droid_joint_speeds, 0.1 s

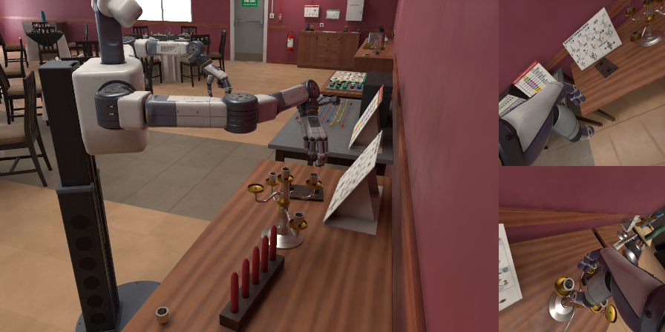R joints 89 15 -88 56 58 -114 124, 674 -208 296, 0 0 -100, 0 -100 0, 47, tips 15 16 125, 24 78 125, 6 78 125, -9 40 66, -22 39 59. L joints 39 104 -32 120 106 -54 -4, 429 400 373, 0 0 -100, -91 42 0, 55, tips 15 -12 125, 24 -82 125, 6 -82 126, -10 -40 66, -21 -39 59. Torso joints 720. Base. Camera 223 -1291 769, 19 90 -40, 98 -20 2

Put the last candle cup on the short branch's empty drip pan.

[0.03, 0.01, -0.01, 0.02, 0.02, -0.02, 0.00, 0.51, 0.000, 0.000, 0.000, 0.000, 0.000, 0.000, 0.000, 0.000, 0.000, 0.000, 0.000, 0.000, 0.000, 0.000, 0.000, 0.00, 0.01, 0.00, 0.00, 0.00, 0.00, 0.00, 0.42, 0.000, 0.000, 0.000, 0.000, 0.000, 0.000, 0.000, 0.000, 0.000, 0.000, 0.000, 0.000, 0.000, 0.000, 0.000, -0.002, 0.000, 0.000, 0.00]
